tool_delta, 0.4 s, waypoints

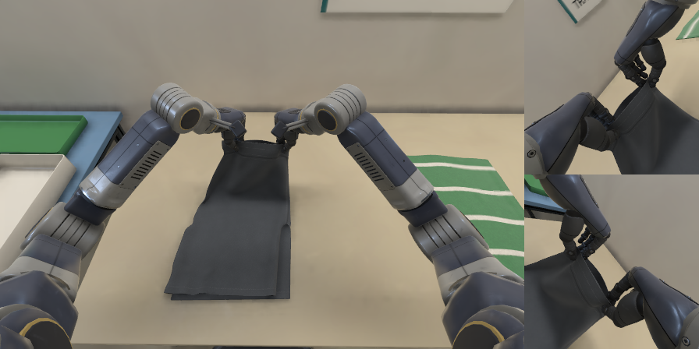R 53 457 456, -9 99 6, -45 -10 89, 0, tips 17 32 124, 20 48 125, 7 46 125, -13 47 122, -27 49 110. L -64 455 457, 9 99 7, -46 10 -88, 0, tips 15 -34 124, 20 -49 125, 2 -47 125, -13 -47 122, -28 -49 109. Base. Head 0 52. Camera 1436, 0 79 61, 100 0 0

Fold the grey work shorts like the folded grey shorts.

R505490491500500500500t502530487i499483492m498492496r500500500l500500500 L505510491501500500500t503469487i499519491m502509495r500500500l500500500 B500500500 E500500
